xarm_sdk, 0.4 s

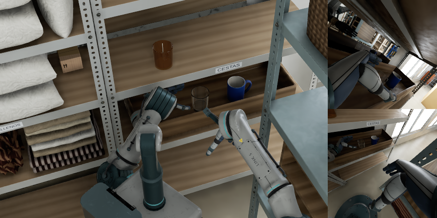R 337 -19 903, -28 32 -91, 96 7 -27, 93, tips 15 -10 122, 21 103 119, 4 105 123, -13 105 119, -28 102 98. L 583 355 699, 80 -57 -20, -60 -78 -19, 93, tips 15 11 122, 21 -104 119, 3 -104 123, -13 -106 119, -28 -101 99. Camera -529 -665 2187, 48 50 -72, 68 -73 -5
right.set_servo_cartesian([336.9, -19.0, 902.5, -163.4, -18.9, 88.4])
right.set_gripper_position(850)
right.move_thumb(14.8, -9.8, 122.0)
right.move_index(21.3, 103.4, 119.1)
right.move_middle(3.9, 105.1, 122.9)
right.move_ring(-12.6, 105.4, 119.5)
right.move_little(-28.4, 101.5, 98.4)
left.set_servo_cartesian([583.4, 355.1, 698.6, -137.4, -74.1, -79.2])
left.set_gripper_position(850)
left.move_thumb(14.5, 10.8, 122.3)
left.move_index(21.0, -103.8, 118.9)
left.move_middle(3.5, -104.5, 122.9)
left.move_ring(-12.9, -105.6, 119.0)
left.move_little(-28.1, -101.2, 98.6)

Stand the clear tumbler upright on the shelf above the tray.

right.set_servo_cartesian([336.9, -19.2, 902.3, -163.4, -18.9, 88.4])
right.move_thumb(14.8, -9.7, 122.0)
left.set_servo_cartesian([600.7, 391.9, 672.7, -158.6, -68.9, -56.9])
left.move_thumb(14.6, 10.6, 122.3)
left.move_index(21.1, -104.0, 119.5)
left.move_middle(3.5, -104.7, 122.9)
left.move_little(-28.1, -101.7, 99.2)
